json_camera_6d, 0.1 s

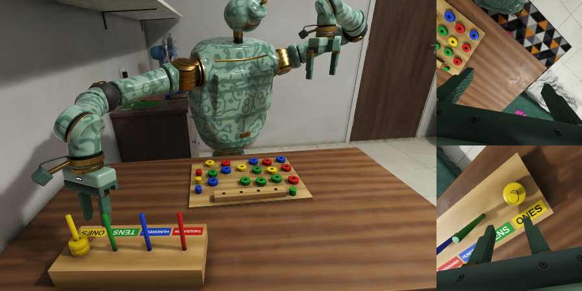R -276 163 556, 1 95 30, -91 -11 40, 46. L 370 -258 876, 6 91 42, 87 -25 42, 110. Camera 477, -5 -91 -42
{"right": {"position": [-0.276, 0.163, 0.556], "rotation": [-0.419, 0.275, -0.865, -0.908, -0.112, 0.405], "gripper": 0.046}, "left": {"position": [0.370, -0.258, 0.876], "rotation": [-0.488, -0.338, 0.805, 0.871, -0.250, 0.423], "gripper": 0.110}}

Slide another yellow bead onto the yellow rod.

{"right": {"position": [-0.231, 0.143, 0.596], "rotation": [-0.458, 0.277, -0.845, -0.889, -0.129, 0.439], "gripper": 0.046}, "left": {"position": [0.370, -0.258, 0.876], "rotation": [-0.489, -0.337, 0.804, 0.870, -0.250, 0.425], "gripper": 0.110}}
